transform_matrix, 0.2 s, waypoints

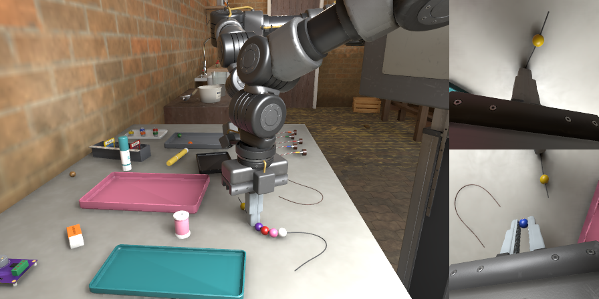R 493 -111 48, 4 34 -94, 99 -12 0, 15. L 559 9 14, -1 -6 -100, -100 3 0, 0. Base. Camera 808 463 331, -37 -87 -33, -92 40 -2
right matrix: 0.110 0.993 0.044 0.493 0.932 -0.118 0.342 -0.111 0.345 0.004 -0.939 0.048; gripper: 0.015
left matrix: -0.034 -0.999 -0.005 0.559 -0.998 0.034 -0.058 0.009 0.058 0.003 -0.998 0.014; gripper: 0.000
base: 0.000 0.000 0.000

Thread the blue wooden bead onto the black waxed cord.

right matrix: 0.109 0.993 0.040 0.493 0.932 -0.117 0.344 -0.111 0.346 0.000 -0.938 0.048; gripper: 0.010
left matrix: -0.034 -0.999 -0.005 0.559 -0.998 0.034 -0.057 0.009 0.057 0.003 -0.998 0.014
